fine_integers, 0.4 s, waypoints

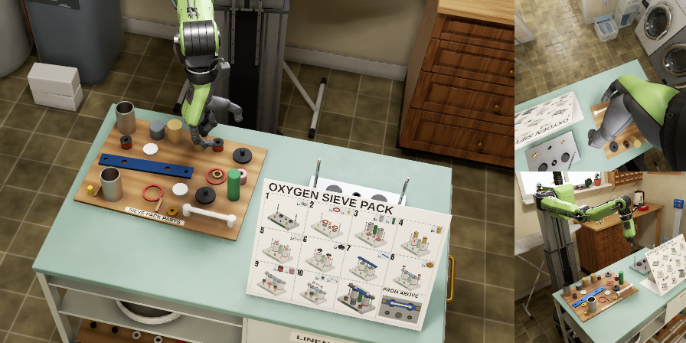R 715 -29 400, -8 61 -79, 45 -69 -57, 42, tips 15 7 120, 16 85 119, 6 44 74, -10 40 66. Base. Camera 1717 19 1500, -63 2 -78, -3 100 4
71499,-2939,39952,-24132,-6033,-958,4228,1545,732,12020,1551,8537,11914,599,4382,7438,-994,4050,6602,0,0,0

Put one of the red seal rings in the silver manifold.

69318,-6376,35330,-23185,-11417,872,4034,1519,921,11625,1448,8472,11729,593,4372,7484,-992,4050,6592,0,-1,0
